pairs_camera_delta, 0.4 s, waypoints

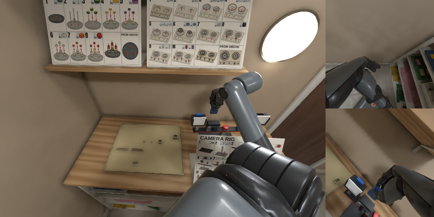R 273 -12 640, 5 74 68, -15 -66 73, 8, tips 17 35 124, 25 61 124, 6 59 125, -13 42 57. L -358 779 527, 41 -1 91, 81 -46 -37, 96, tips 17 13 122, 29 -106 123, 6 -107 125, -18 -107 121. Base. Head -40 42. Camera 1657, 0 -74 -67

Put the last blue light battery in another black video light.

R: position x=+147 y=-1 z=+1 rotation rx=+0.0 ry=+0.3 rz=-0.4 grip=-8 thumb thumb_x=+1 thumb_y=+13 thumb_z=-5 index index_x=-1 index_y=-6 index_z=-2 middle middle_x=+0 middle_y=-8 middle_z=-3 ring ring_x=+0 ring_y=-1 ring_z=+1 | L: position x=+0 y=+0 z=+0 | base forward=+0 left=+0 turn_left=+0.0
